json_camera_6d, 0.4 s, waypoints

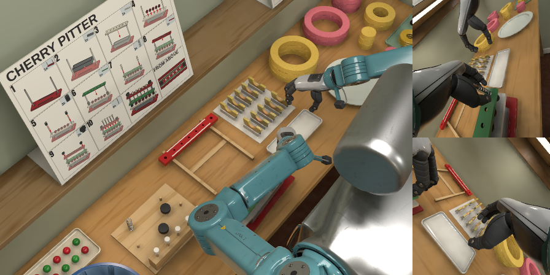R 280 -99 1591, -6 55 83, -89 -41 21, 53, tips 15 13 125, 24 80 126, 6 81 126. L 220 46 1511, 0 52 85, 9 85 -52, 24, tips 15 -27 125, 24 -66 125, 6 -66 125. Base. Camera 1383, 0 -58 -82
{"right": {"position": [0.280, -0.099, 1.591], "rotation": [-0.459, 0.724, -0.514, -0.886, -0.413, 0.211], "gripper": 0.053, "thumb": [0.015, 0.013, 0.125], "index": [0.024, 0.080, 0.126], "middle": [0.006, 0.081, 0.126]}, "left": {"position": [0.220, 0.046, 1.511], "rotation": [0.996, -0.075, 0.048, 0.089, 0.852, -0.516], "gripper": 0.024, "thumb": [0.015, -0.027, 0.125], "index": [0.024, -0.066, 0.125], "middle": [0.006, -0.066, 0.125]}, "base": [0.000, 0.000, 0.000]}

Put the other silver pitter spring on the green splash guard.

{"right": {"position": [0.280, -0.099, 1.591], "rotation": [-0.459, 0.724, -0.514, -0.886, -0.413, 0.211], "gripper": 0.053, "thumb": [0.015, 0.012, 0.125], "index": [0.023, 0.081, 0.126], "middle": [0.006, 0.081, 0.126]}, "left": {"position": [0.220, 0.043, 1.506], "rotation": [0.996, -0.075, 0.048, 0.089, 0.852, -0.516], "gripper": 0.025, "thumb": [0.015, -0.027, 0.125], "index": [0.024, -0.068, 0.125], "middle": [0.007, -0.067, 0.125]}, "base": [0.000, 0.000, 0.000]}
